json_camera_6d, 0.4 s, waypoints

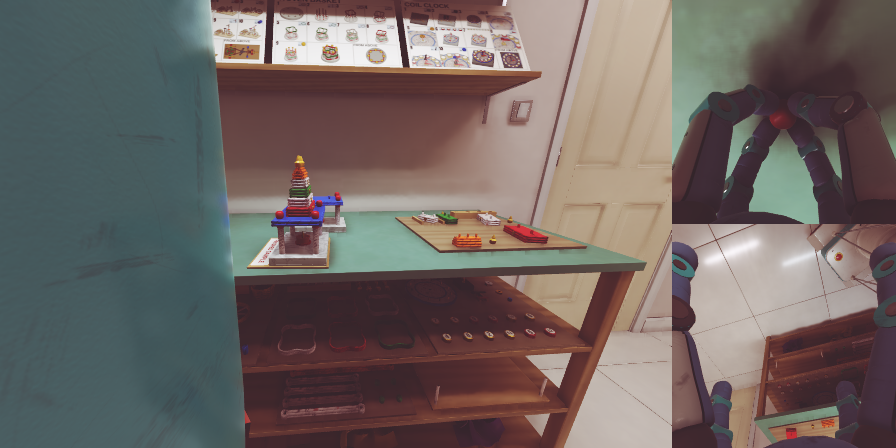R 367 -112 -375, 0 96 27, -51 -24 83, 126, tips 0 -73 123, 72 0 123, 0 72 123, -72 0 123. L -402 52 620, 1 97 26, -99 -2 12, 13, tips 0 13 123, 14 0 123, 0 -13 123, -12 0 123. Base. Head 60 16. Camera 1036, 0 -96 -27
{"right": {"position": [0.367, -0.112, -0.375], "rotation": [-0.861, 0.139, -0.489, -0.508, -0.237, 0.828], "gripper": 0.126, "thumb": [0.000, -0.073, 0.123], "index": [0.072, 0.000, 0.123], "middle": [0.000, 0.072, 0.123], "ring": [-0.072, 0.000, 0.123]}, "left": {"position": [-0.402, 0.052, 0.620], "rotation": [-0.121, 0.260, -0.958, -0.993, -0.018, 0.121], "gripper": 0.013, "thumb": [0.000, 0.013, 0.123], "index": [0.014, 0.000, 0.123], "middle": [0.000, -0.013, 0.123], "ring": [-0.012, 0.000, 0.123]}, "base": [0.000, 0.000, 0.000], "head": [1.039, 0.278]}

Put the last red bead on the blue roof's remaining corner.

{"right": {"position": [0.367, -0.112, -0.375], "rotation": [-0.861, 0.139, -0.489, -0.508, -0.237, 0.828], "gripper": 0.126, "thumb": [0.000, -0.073, 0.123], "index": [0.072, 0.000, 0.123], "middle": [0.000, 0.072, 0.123], "ring": [-0.072, 0.000, 0.123]}, "left": {"position": [-0.403, 0.037, 0.616], "rotation": [-0.121, 0.260, -0.958, -0.993, -0.018, 0.121], "gripper": 0.000, "thumb": [0.000, 0.002, 0.117], "index": [-0.002, 0.000, 0.113], "middle": [0.000, 0.002, 0.114], "ring": [0.004, 0.000, 0.113]}, "base": [0.000, 0.000, 0.000], "head": [1.037, 0.279]}
